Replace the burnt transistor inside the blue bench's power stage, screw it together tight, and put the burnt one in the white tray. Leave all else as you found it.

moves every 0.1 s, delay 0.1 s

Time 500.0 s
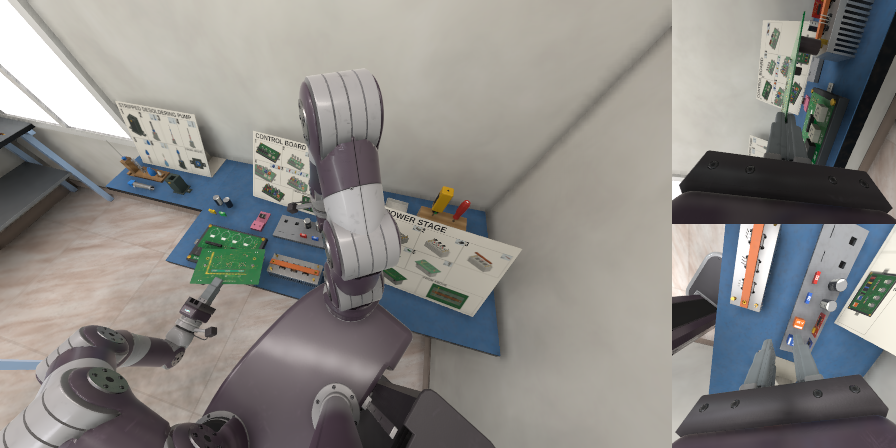C557 R490660344496600505479494598027e502539314 L405685312537500593500600500002e390616253 E451557

R457528481497519500500
R457528481497518500500
R458528481498518500500
R461528483499517499500
R467528486499514499500
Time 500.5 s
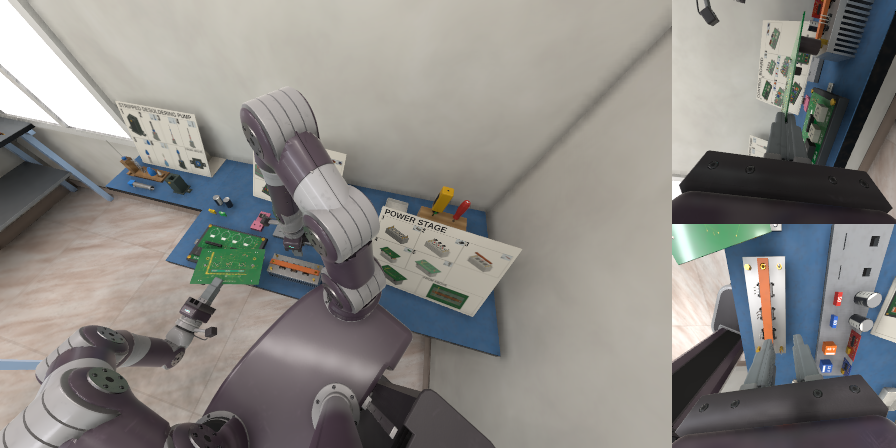C557 R468675334499600501512499599027e480550322 L405685312537500593500600500002e391616253 E451557

R478528490500509500500
R489526494500505500500 L501498499501500500500
R496516498
hold
hold
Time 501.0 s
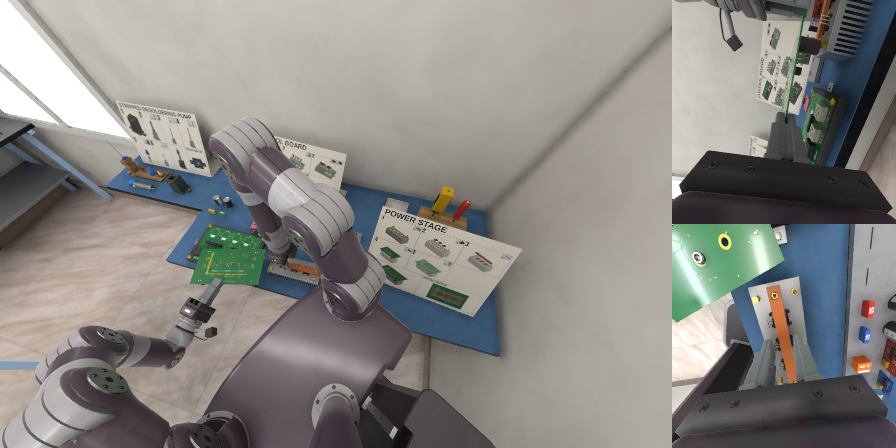C557 R458688329501600499526500596027e465562324 L405685312537500593500600500002e391616252 E451557

hold
hold
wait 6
R502500500 L501498500
L502498500
hold
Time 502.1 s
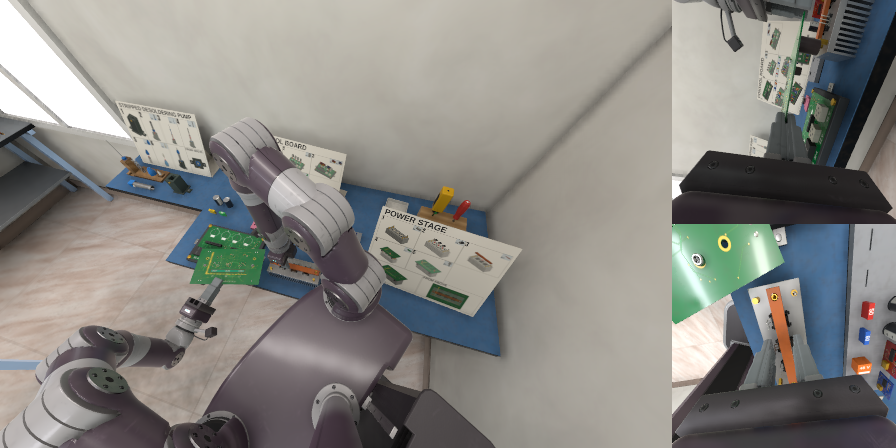C557 R458688330500600500526500596027e466562324 L405684312537500593500600500002e391616253 E451557

hold
hold
R500508499e498509501
R500516498
R501519498
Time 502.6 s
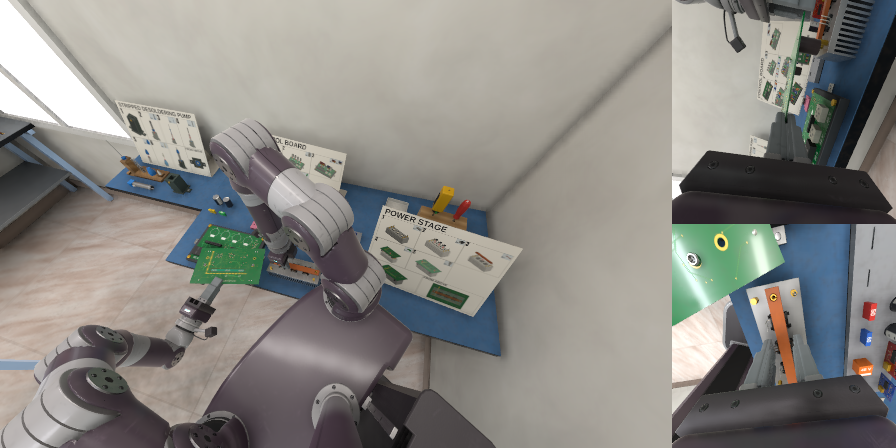C557 R458690330500600500526500596027e465562325 L405683312537500593500600500002e391615253 E451557

R500515499
R501510499
hold
hold
R501499500500500501473
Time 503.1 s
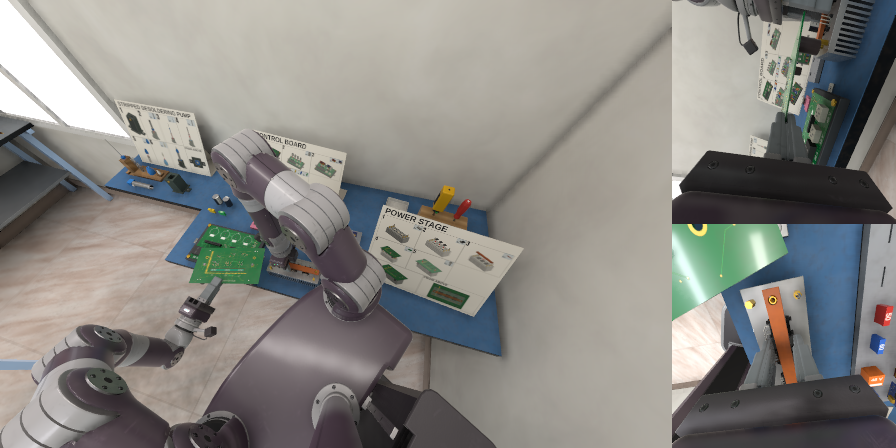C557 R458695329500600500526500596027e463568326 L405683312537500593500600500002e391615253 E451557

Re511501492
R501499500500500500500
hold
hold
hold
R500494500 L485499497
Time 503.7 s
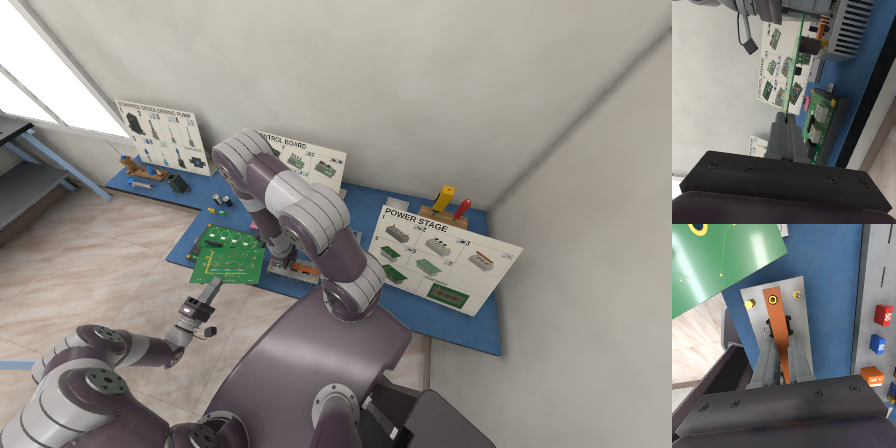C557 R458695330500600500526500597017e463568327 L405683312537500593500600500002e391615253 E451557

R500487500 L469499495
R500478500 L463499494
R501472500 L469499494
R502473504 L482498496
R504478510
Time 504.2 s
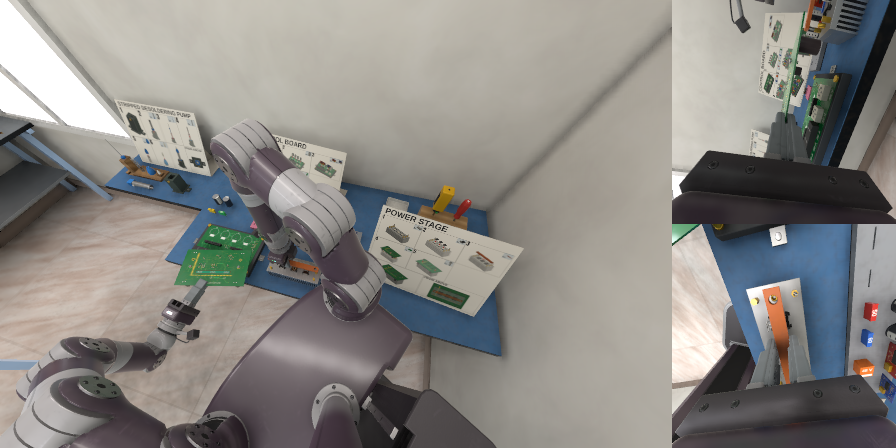C557 R458687330500600500526500596017e467561323 L392683310538499593500600500002e386617248 E451557

R505488519
R508498527
R509511530
R509521529
R508533524
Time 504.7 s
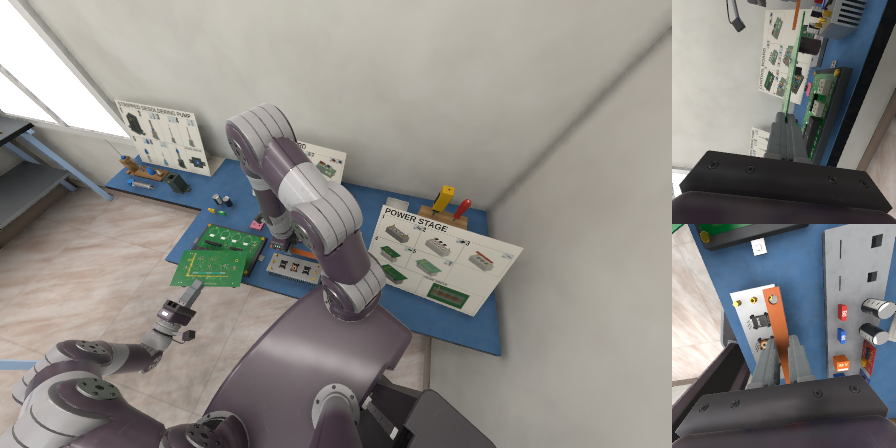C557 R460683340500600499526501597017e473558328 L390683309537500593500600500002e385617247 E451557

R507542519
R506545513
R505543507
R503535503
R501526500
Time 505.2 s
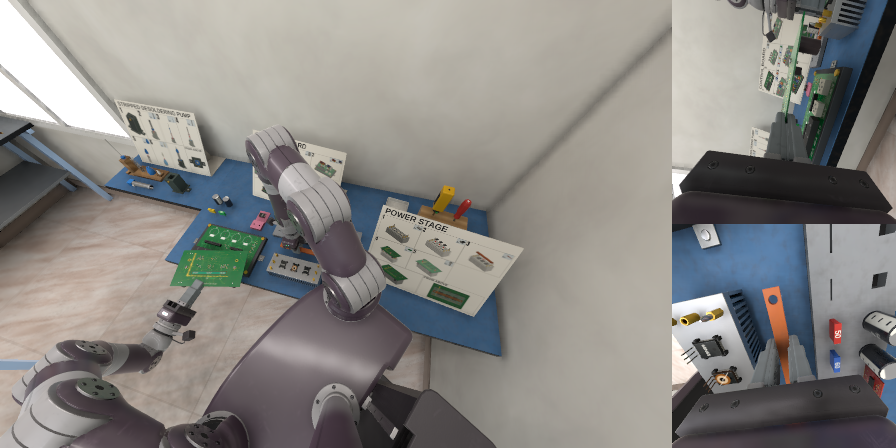C557 R463704349501600499526500597017e470578341 L390683309537500593500600500002e385617247 E451557

R500514499
hold
hold
hold
R501500499500500500513 L500499500
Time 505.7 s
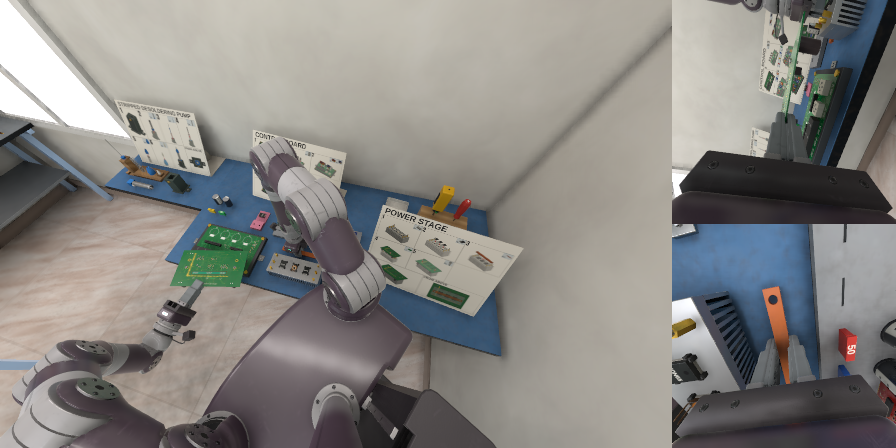C557 R463711350500600500526500597017e469584344 L390683309537500593500600500002e385617247 E451557

hold
hold
hold
R500498500
R500487500
R500474500
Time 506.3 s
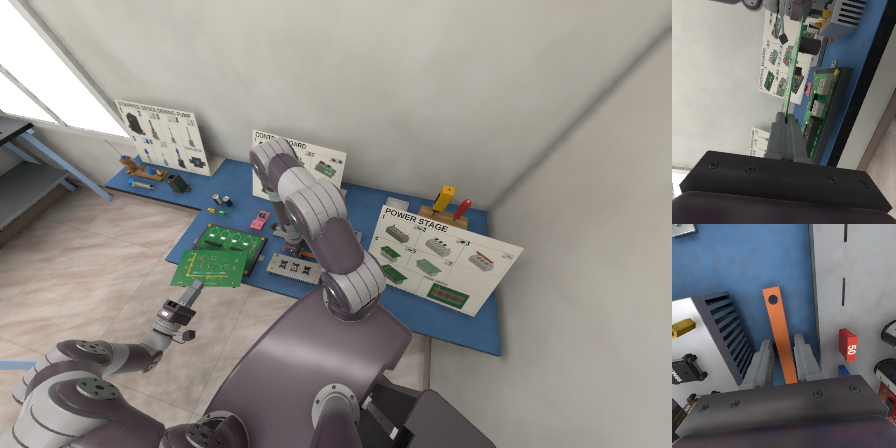C557 R464711350500600500526500597030e469584344 L390683309537500593500600500002e385617247 E451557

R501463498501500501500
R501457496501500501492
R501457490500500500500
R500460482
R498464471
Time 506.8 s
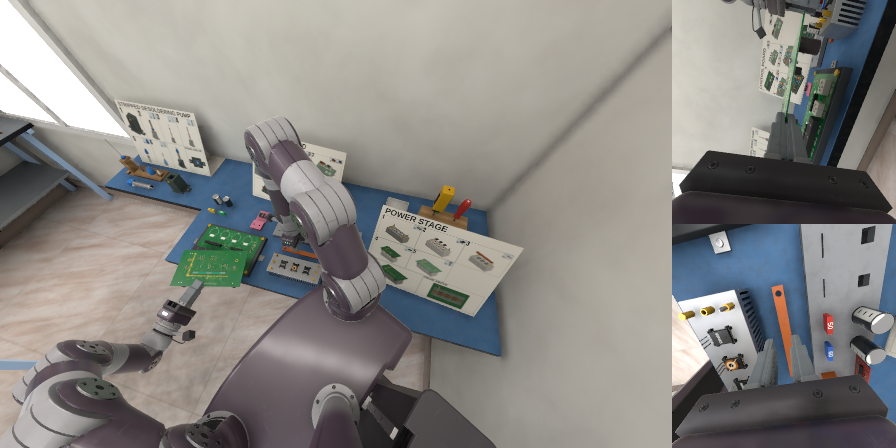C557 R463693348499600501526499597022e473567337 L390683309537500593500600500002e385617247 E451557

R497469463
R497480460
R499492461
R500504466
R501513474
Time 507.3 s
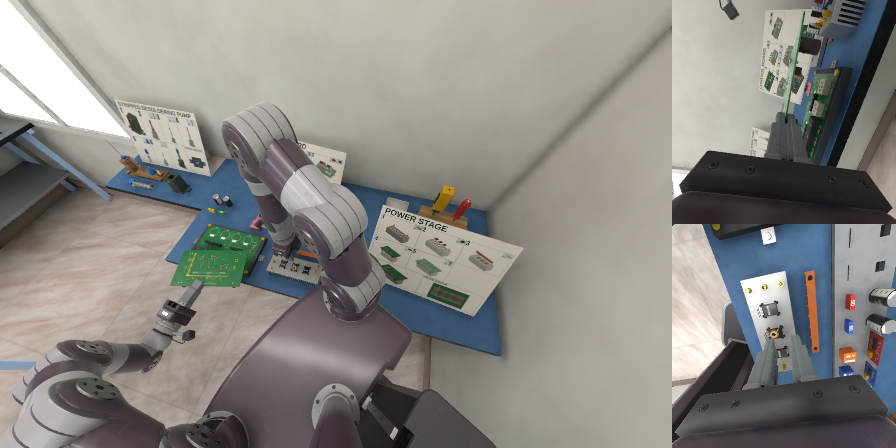C557 R462680331499600501526499597022e473554322 L390683310537500593500600500002e385617247 E451557

R501519485
R501521493
R501513498
R501504499
hold
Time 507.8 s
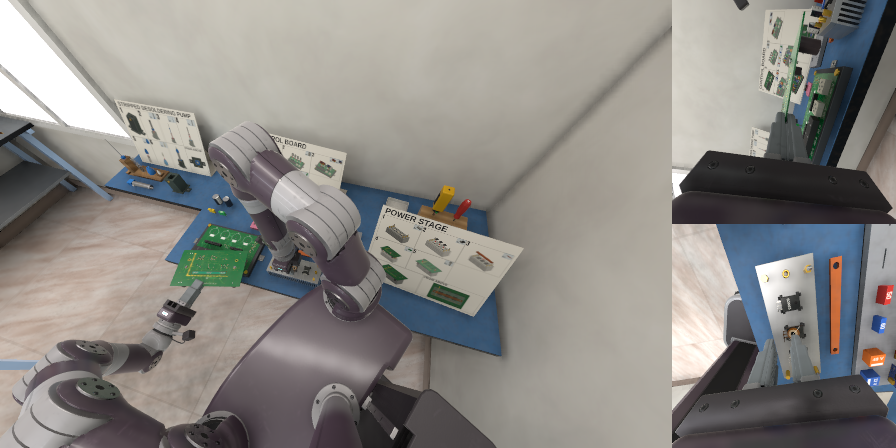C557 R462689323500600500526500597022e467562321 L390683309537500593500600500002e385617247 E451557

hold
hold
hold
hold
R500506500
R500513500
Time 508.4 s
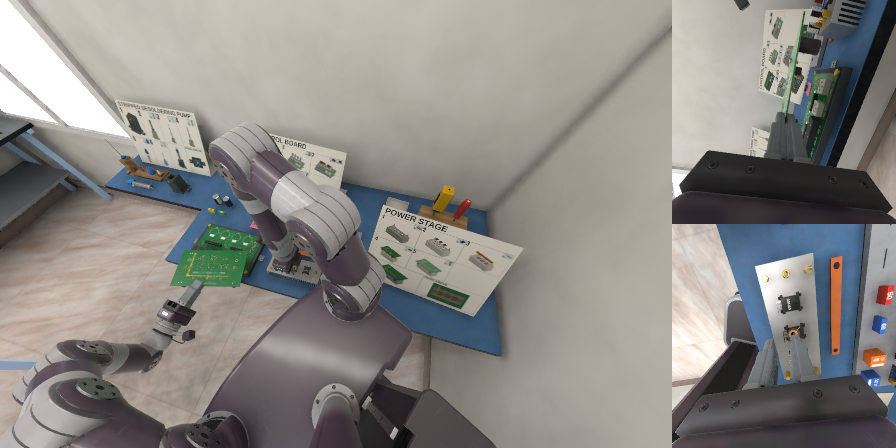C557 R462689323500600500526500597022e466562321 L390683309537500593500600500002e385617247 E451557

R500515499
R500513499
R501507499
hold
R501499500
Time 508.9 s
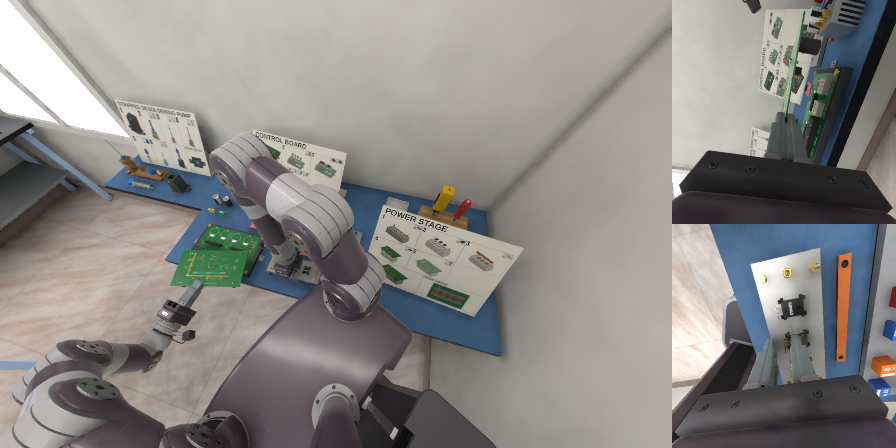C557 R462695323500600500526500597022e463568323 L390683309537500593500600500002e385617247 E451557

R501499500500500500478
hold
hold
hold
hold
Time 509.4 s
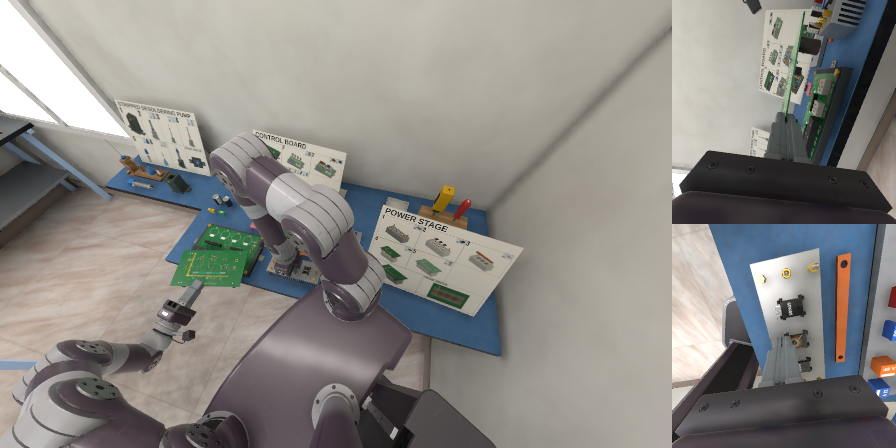C557 R462695323500600500526500597000e463568323 L390683309537500593500600500002e385617247 E451557

hold
R501493499
R501485499
R502476500
R505472503
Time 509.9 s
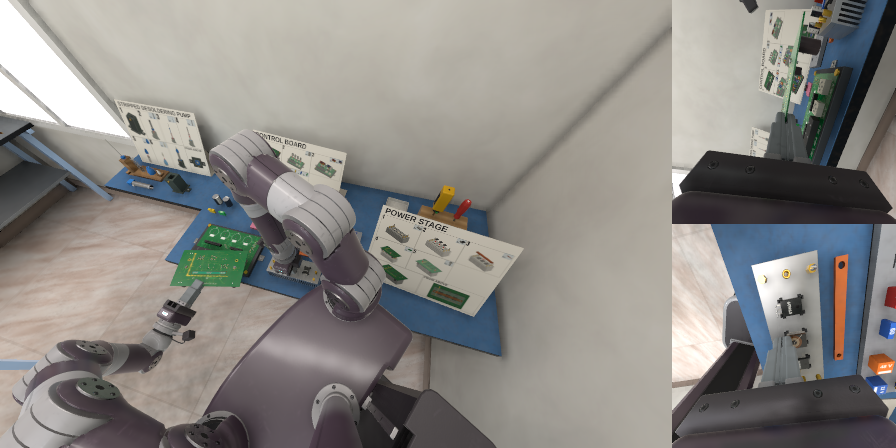C557 R462692323500600500526500597000e465565322 L390683309537500593500600500002e385617247 E451557

R513475510
R522481517
R531487525
R538489531
R542491534
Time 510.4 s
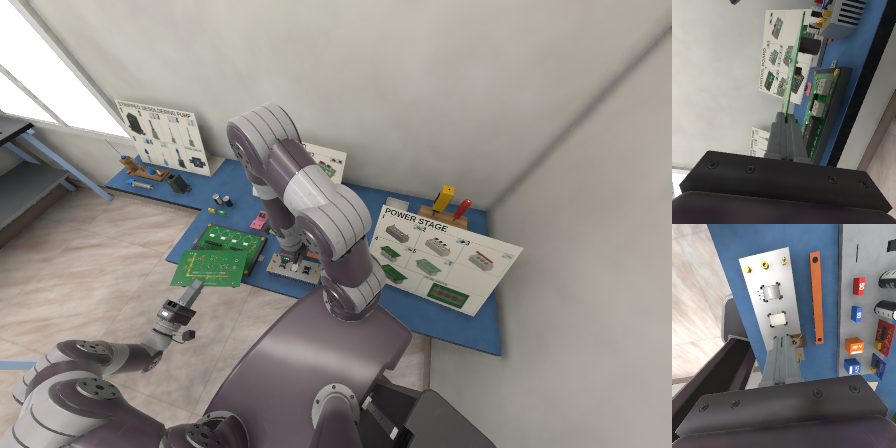C557 R470681330500600500526500597000e477555324 L390683310537500593500600500002e385617247 E451557

R543492535500499500500e541495517
R542492536500493500500e541497512
R540493535500487500500e539498509
R540496533500483500500e534501512
R540498532500482500500
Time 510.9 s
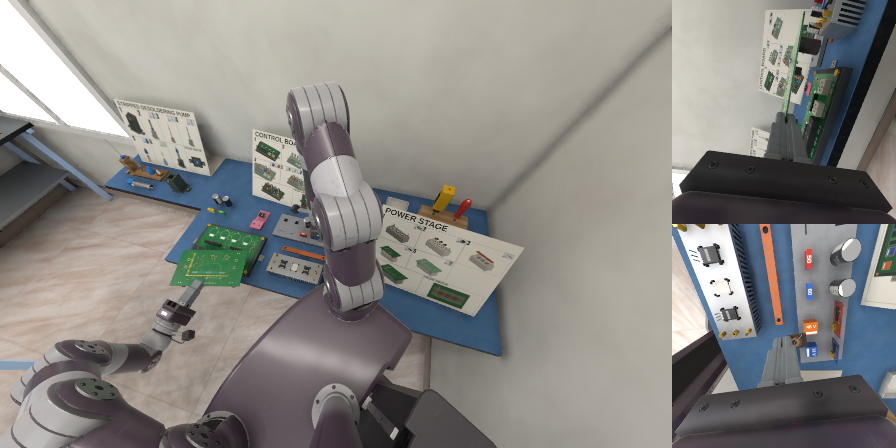C557 R491677348499600500517500599000e497552333 L390682309537500593500600500002e385616247 E451557

R539500532501481499500
R539503532501480499500
R539505532501480499500
R539506531500480500500
R540507530500480500500
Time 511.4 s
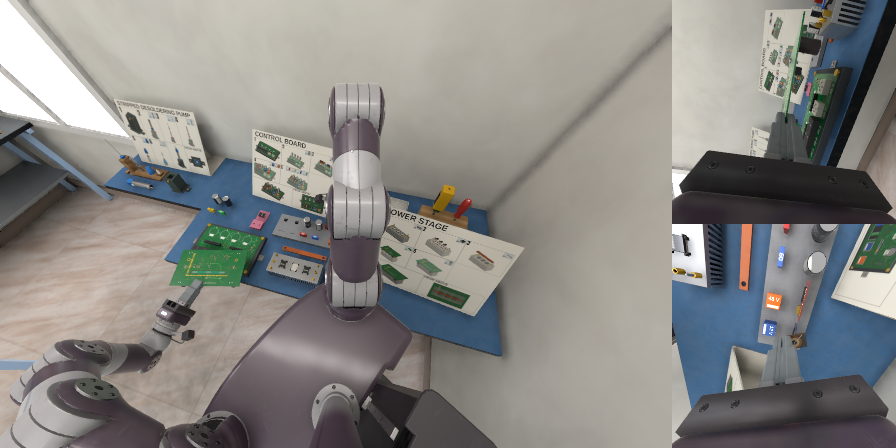C557 R511677365499600500483500599000e512555340 L390682309537500593500600500002e385616247 E451557

R540508529501481499500
R541509528501481499500
R541509527501480499500
R541509527501480500500
R541509527501480500500
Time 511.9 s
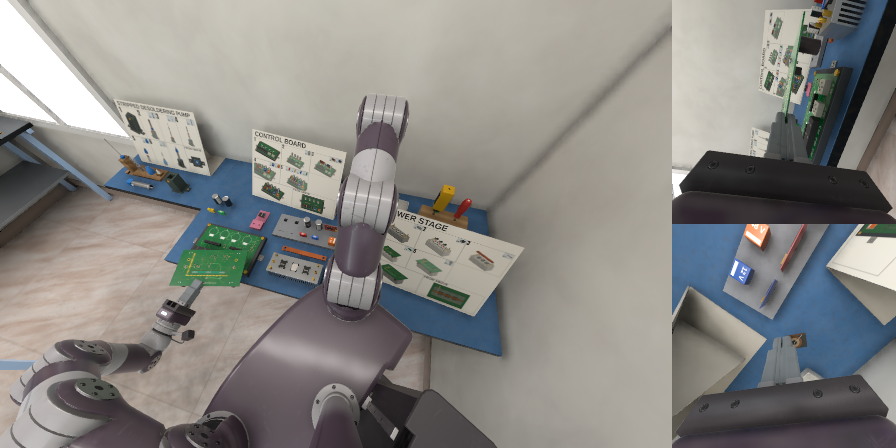C557 R531682381499600500450500587000e525564347 L390682309537500593500600500002e385616247 E451557

R542509526501480499500
R542510525501481499500
R542510525501481499500
R541510525501480500500
R541510525501480500500
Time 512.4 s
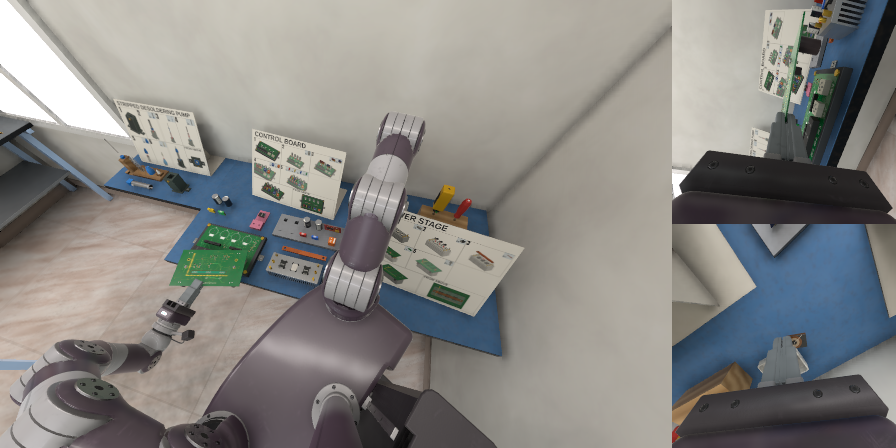C557 R552687395499600500424500565000e537576353 L390682309537500593500600500002e385616247 E451557

R540511525501481499500
R537513522501483499500
R530516518501486499500
R520520511501491499500
R510522505
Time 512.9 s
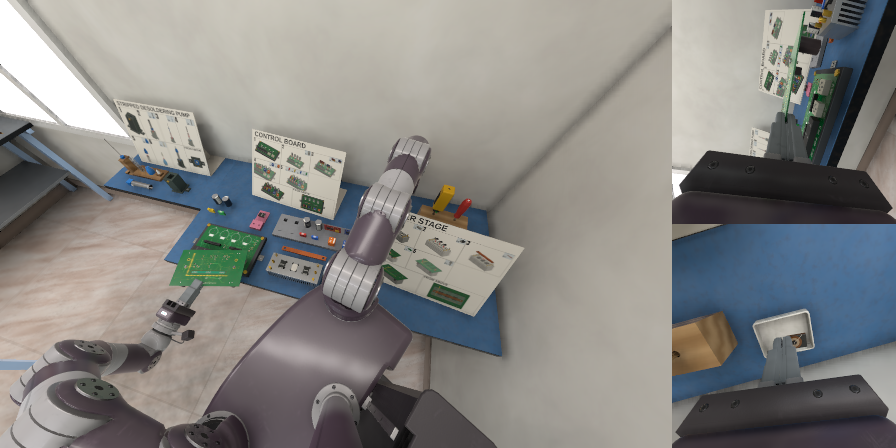C557 R571693407499600500408500538000e547595356 L390682309537500593500600500002e385616247 E451557

R504515501
hold
hold
hold
hold
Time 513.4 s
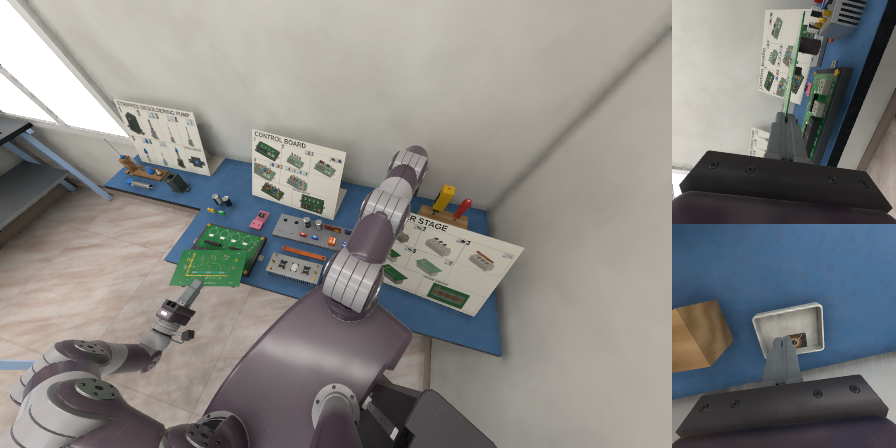C557 R574699408500600500406500535000e548603357 L390682309537500593500600500002e385616247 E451557

hold
hold
R499506498
R499513497
R499515497500499501500
R499512498
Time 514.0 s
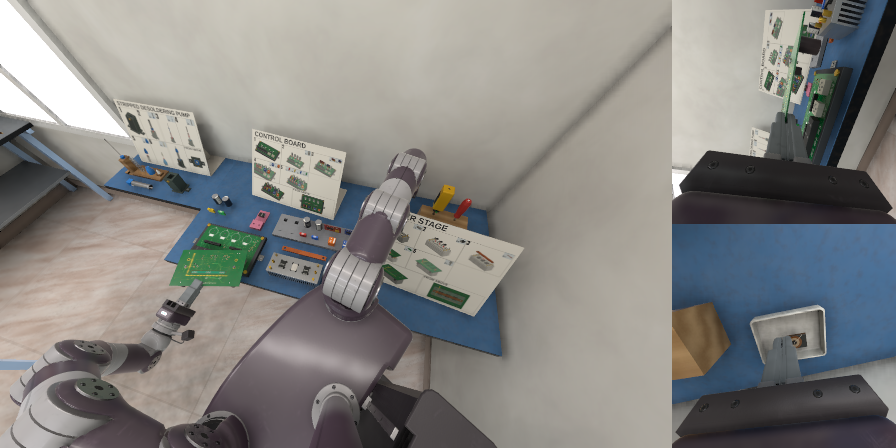C557 R574703408500600500406500535000e548605357 L390682309537500593500600500002e385616247 E451557

R500511498500500500500
R500509499
R500505499
hold
hold
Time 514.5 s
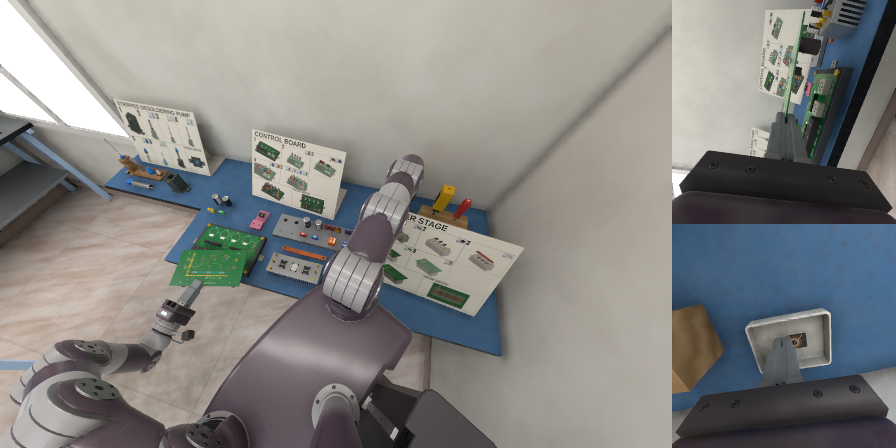C557 R574707408500600500406500534000e548611357 L390682309537500593500600500002e385616247 E451557

R500502498500500500514
hold
hold
hold
R500498498
R500486498
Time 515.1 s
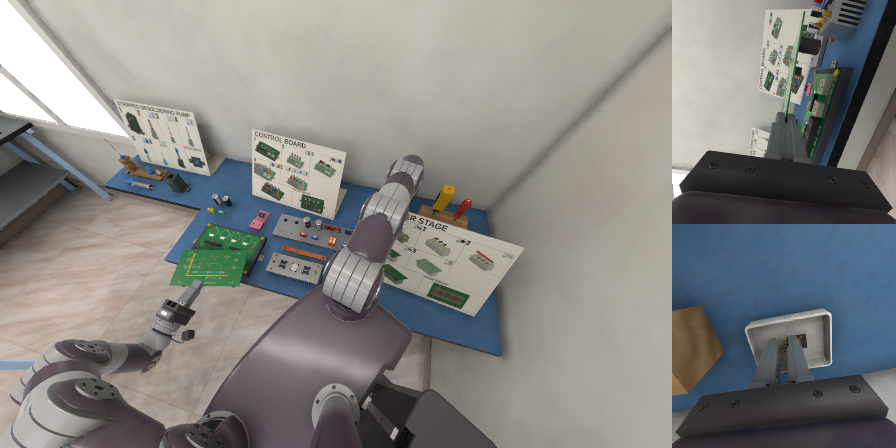C557 R574708408500600500406500534014e548611357 L390682309537500593500600500002e385616247 E451557

R499472498
R494465498
R485468495
R472474492
R459479489
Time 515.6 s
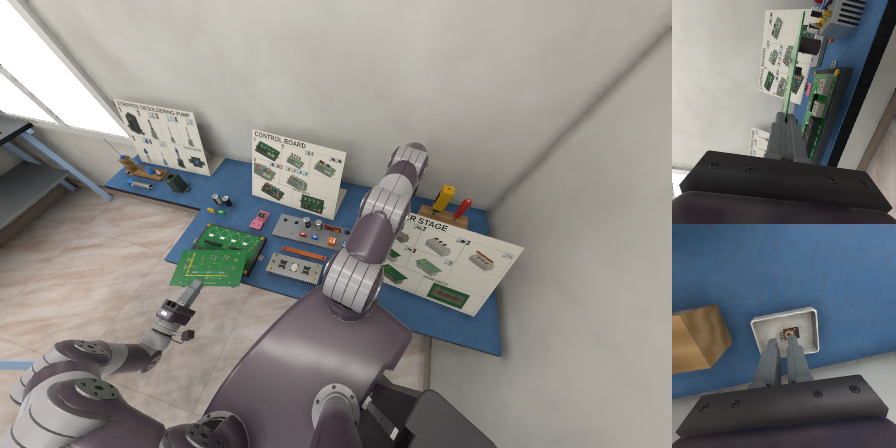C557 R571696407500600500406500535014e546598357 L390682309537500593500600500002e385616247 E451557

R451482487
R447484486
R446485486499499501500
R446485486
R446486487500498501500
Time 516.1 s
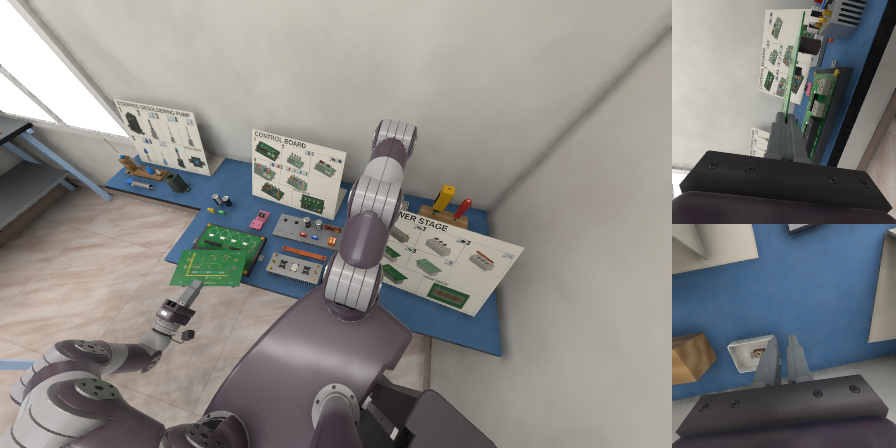C557 R546687401500600500406500534014e533579355 L390682309537500593500600500002e385616247 E451557

R445487487
R445488487499499500500
R444488488499499500500
R444490489500498501500
R443492490500498501500
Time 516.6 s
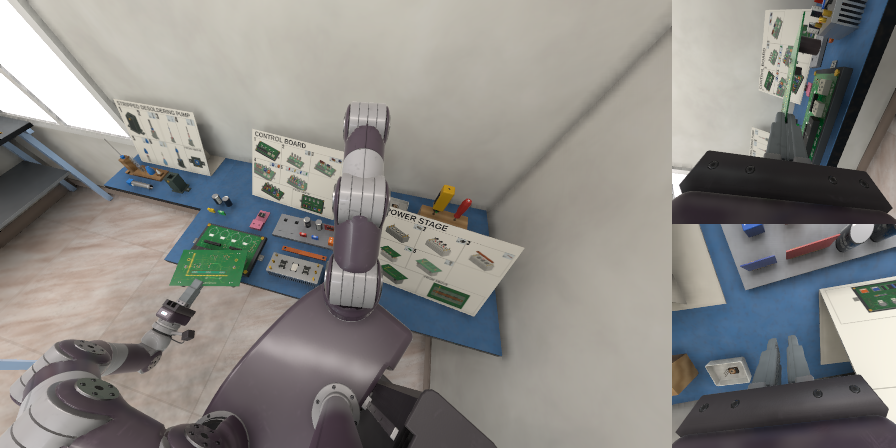C557 R518681395501600500405501532014e516569353 L390682309537500593500600500002e385616247 E451557

R443496493e465496499
R443500496500499501500e465501501
R443502498500498501500e465506501
R443504498e465510499
R443505499500498501500e465513499
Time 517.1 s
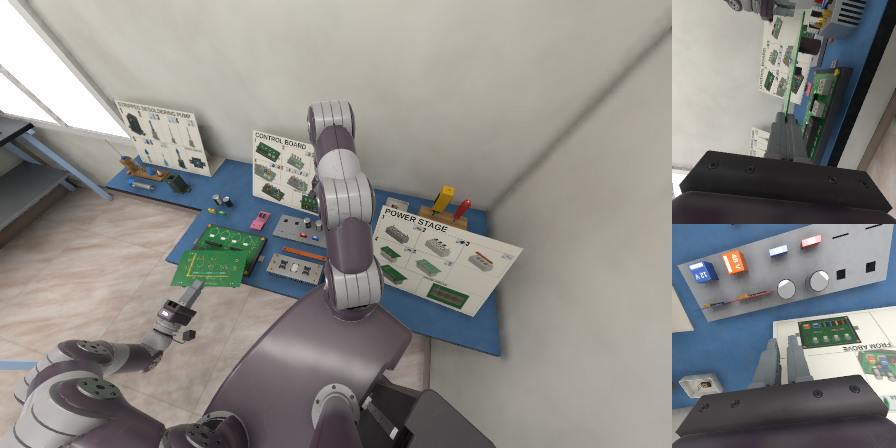C557 R489681392501600500404501529014e498568351 L390683309537500593500600500002e385617247 E451557

R443506500e465515499
R442506501500499501500e465517499
R442507501500499501500e466519498
R443508501e468522498
R443508501500499501500
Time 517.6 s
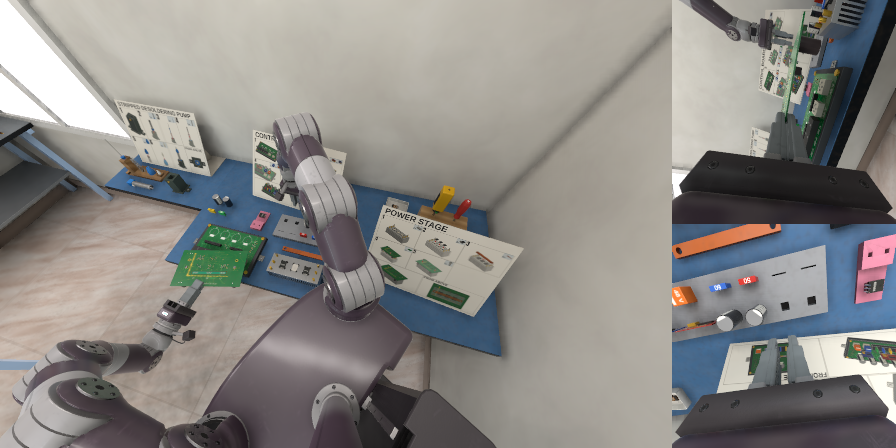C557 R459684392501600500404501527014e480575350 L390683309537500593500600500002e385617247 E451557

R443509501
R444510501
R450511501501500501500
R458513500
R472518500
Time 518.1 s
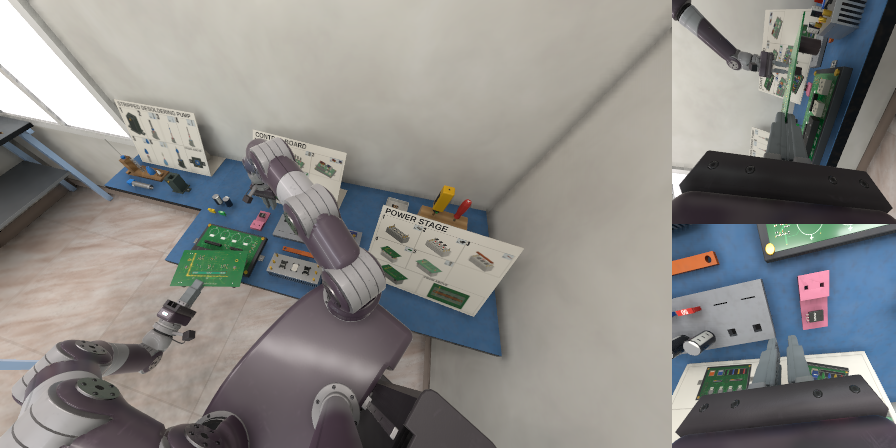C557 R431689392501600499404501526014e465590349 L390683309537500593500600500002e385617247 E451557

R485522500
R494515500
hold
hold
R501499499
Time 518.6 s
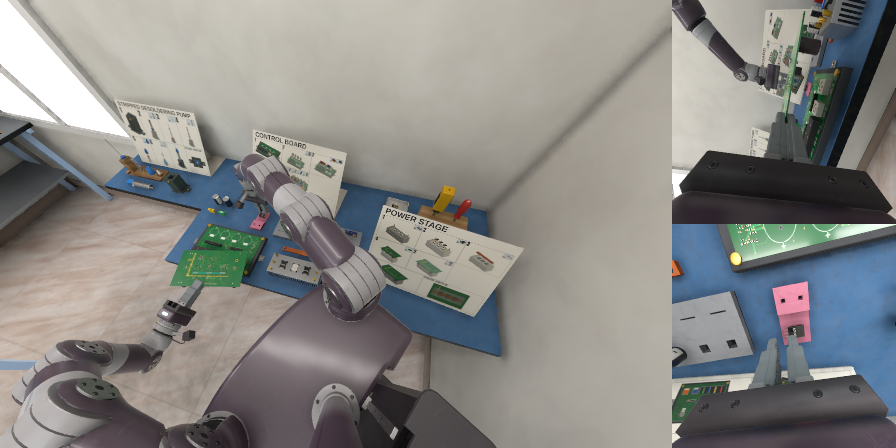C557 R423697392500600500404500526014e461602348 L391683309537500593500600500002e385617246 E451557

hold
hold
hold
R500507498
R499515498500501500500
R499518498
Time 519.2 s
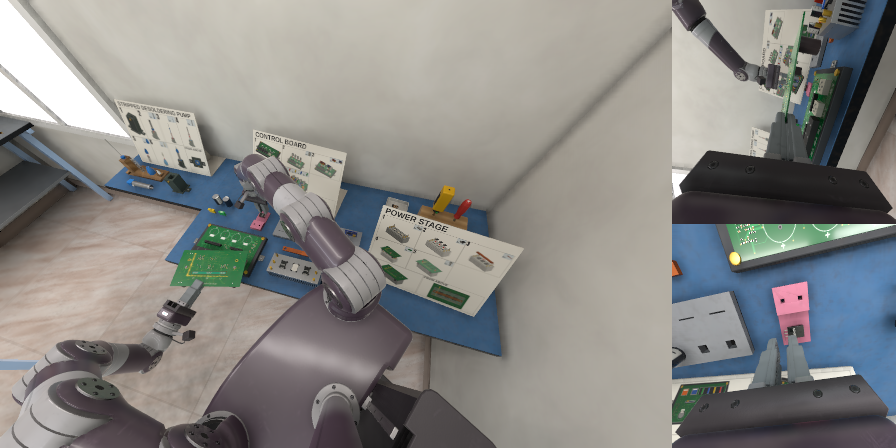C557 R423698392500600500404500526014e461603348 L390683309537500593500600500002e385617247 E451557

R500515499
R501509499
hold
hold
R501499499500500500486
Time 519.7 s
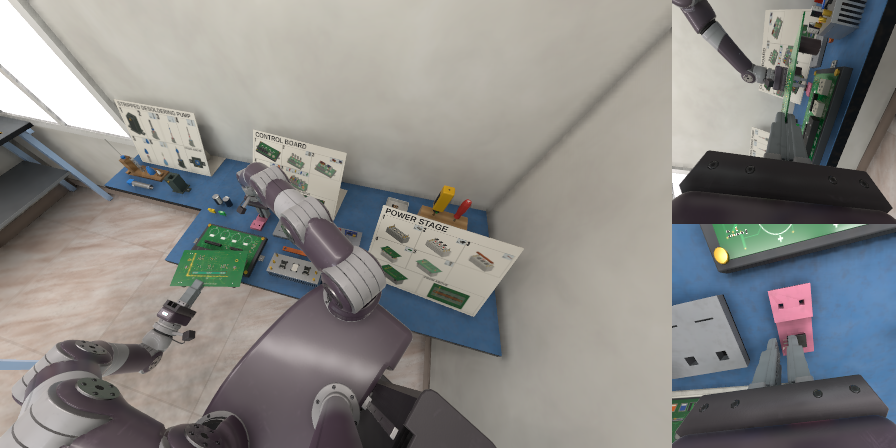C557 R422705392500600500404500527014e461609348 L391683309537500593500600500002e385617247 E451557

hold
hold
hold
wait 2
R501492499
R501484499
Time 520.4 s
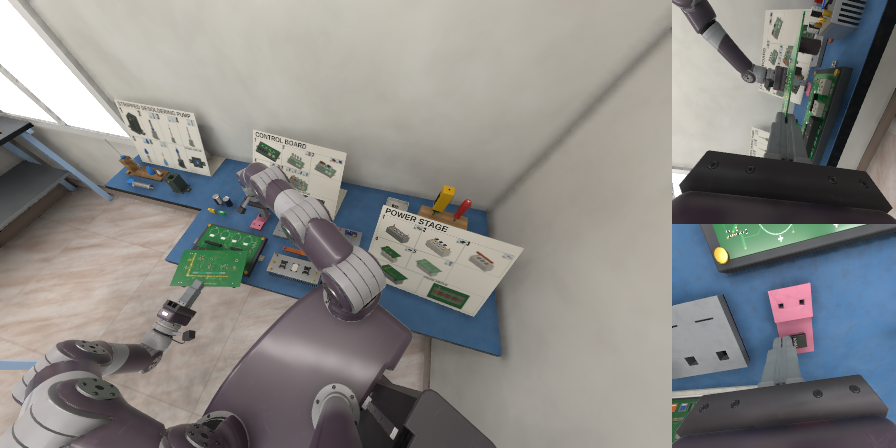C557 R422705392500600500404500527000e460609348 L390683309537500593500600500002e385617247 E451557

R501473498500501500500
R502465496500504500500
R507459488500512500500
R512458478500520500500
R518461467500525500500
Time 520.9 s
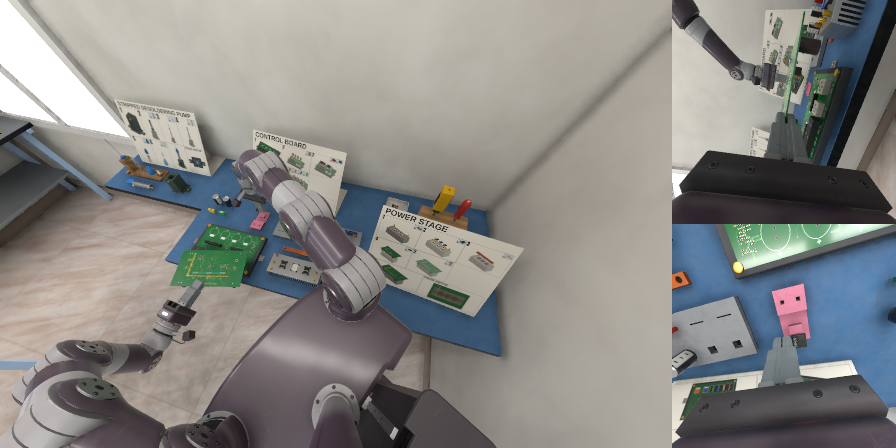C557 R423691390500600500406500535000e462594347 L391683309537500593500600500002e386617246 E451557

R522466460500527499500
R526473455499528499500
R527479453499528499500
R528484451499528500500
R529487450499528500500
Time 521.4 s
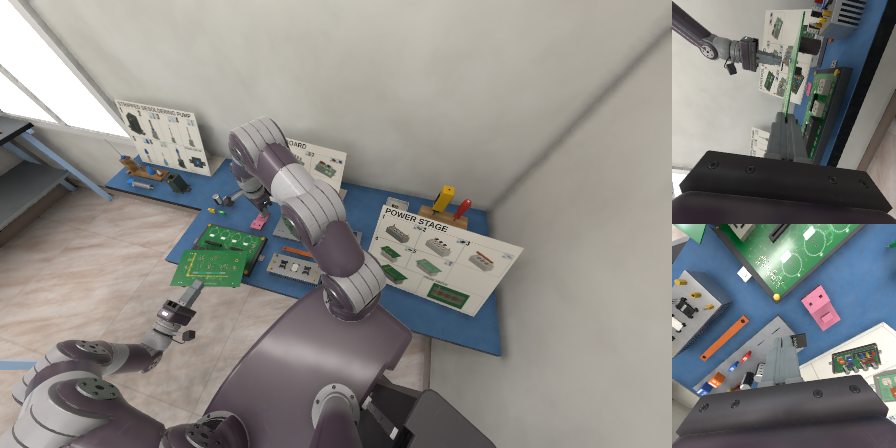C557 R434675371499600501432499573000e467567336 L390683309537500593500600500002e385617247 E451557

R529489450499528499500
R529491450499528499500
R529495450499528499500
R529500450499527500500
R528508452499527500500e502491485
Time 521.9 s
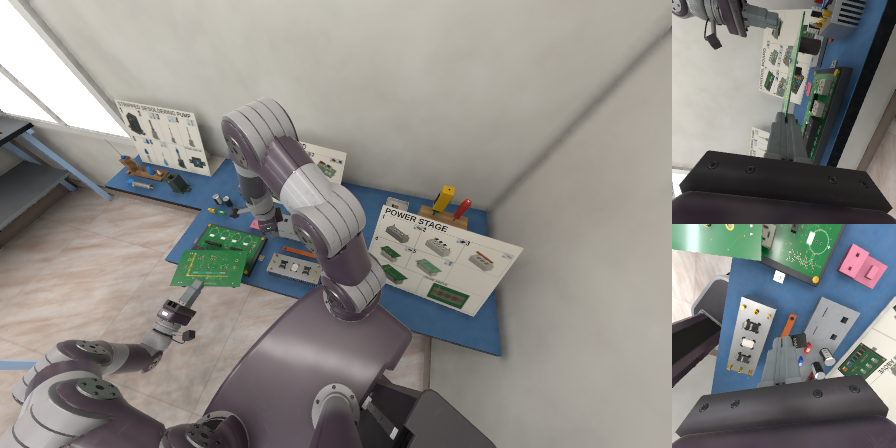C557 R449670345499600501476499597000e475552322 L390683309537500593500600500002e385617247 E451557

R527517456499526499500
R523526464499525499500
R518533472499522500500
R511532483500514500500
R506528492
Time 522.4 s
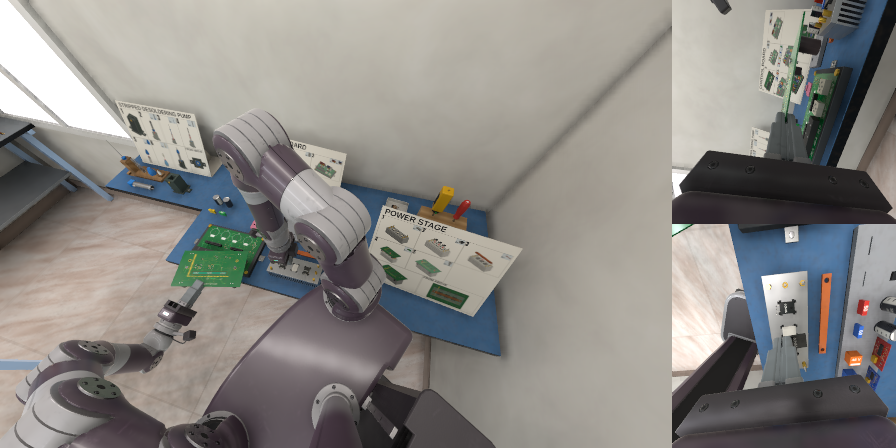C557 R461682325500600500521500598000e471556318 L390684310537500593500600500002e385618247 E451557

R502516498
Re507507496
R501499499500500501500
hold
hold
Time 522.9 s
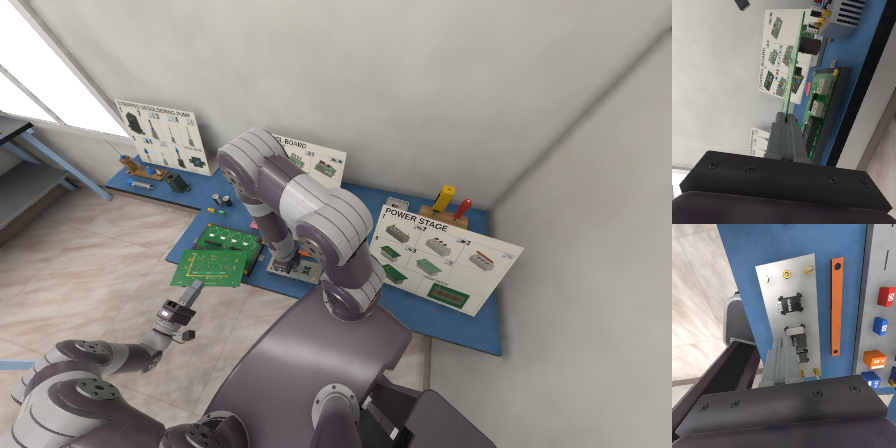C557 R462688323500600500525500597000e470562318 L390682309537500593500600500002e385616247 E451557

hold
hold
R501499500
hold
hold
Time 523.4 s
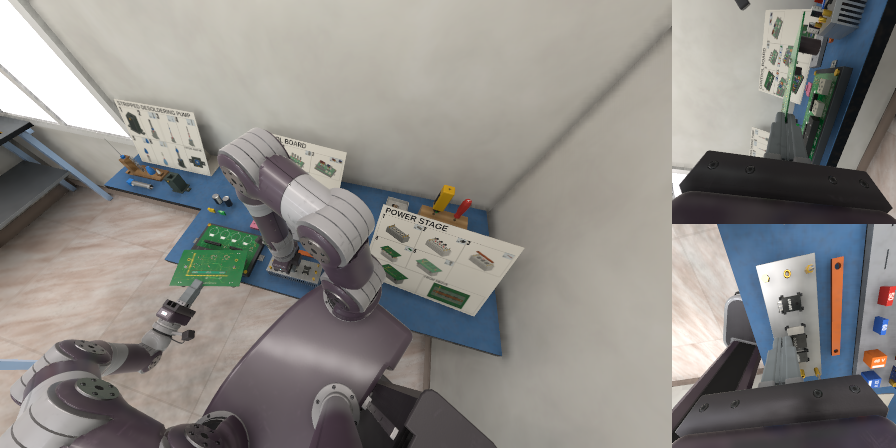C557 R462688323500600500525500597000e471562317 L390682309537500593500600500002e385616247 E451557

hold
R500504500500501500500
R500509501
R501510501500501500500
R501508500
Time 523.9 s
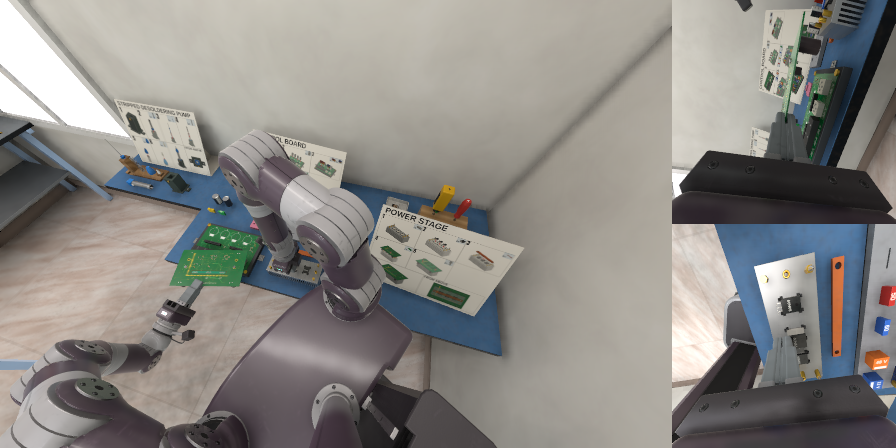C557 R462690324500600500526500596000e470564318 L390682310537500593500600500002e385616247 E451557

R501507499
R501507499
R501504499
hold
hold
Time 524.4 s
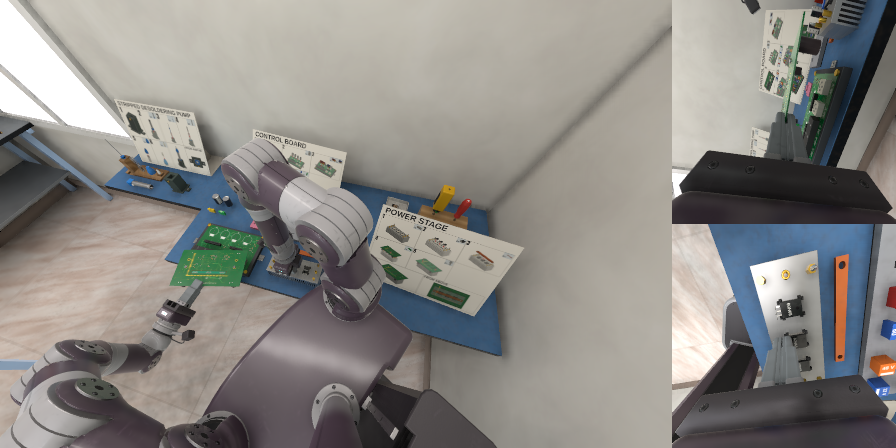C557 R462694324500600501527500596000e470567319 L390682310537500593500600500002e385616247 E451557

hold
R501499499
R500499499
hold
R500501499
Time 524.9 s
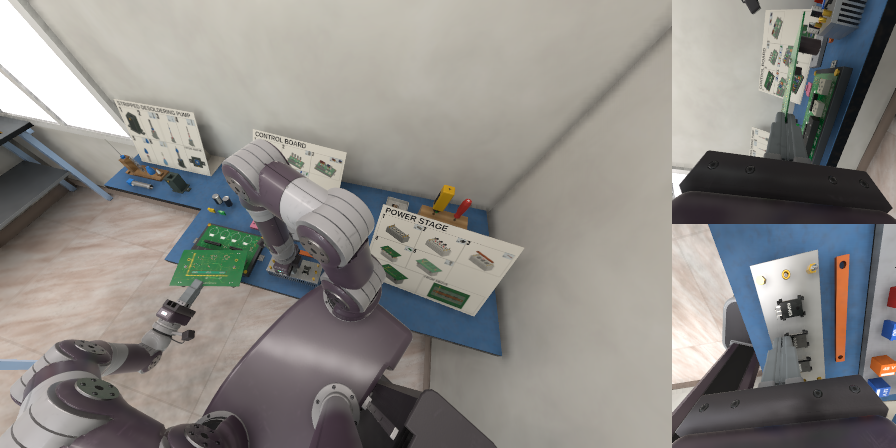C557 R462694323500600500527500596000e470567318 L390682309537500593500600500002e385616247 E451557

R500502499
R500503499
hold
hold
R500501499
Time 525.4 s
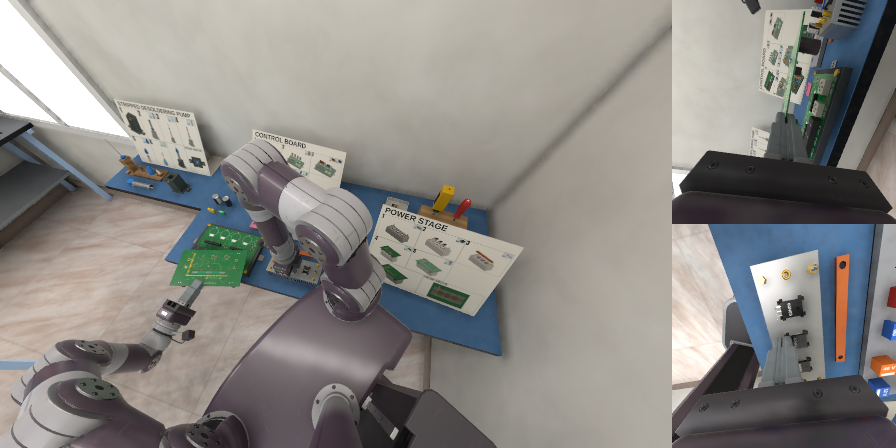C557 R461694324499600501527500596000e469568319 L390682310537500593500600500002e385617247 E451557

R500500499500500500527
R500499499
hold
hold
R501497500
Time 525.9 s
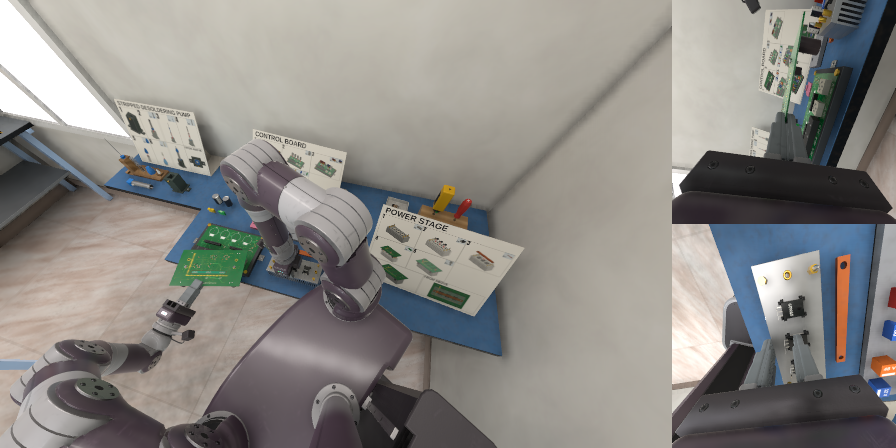C557 R462694323500600501527500596027e469567318 L390682310537500593500600500002e385616247 E451557

R501486500
R501475501
R501471506
R501473513
R502480525
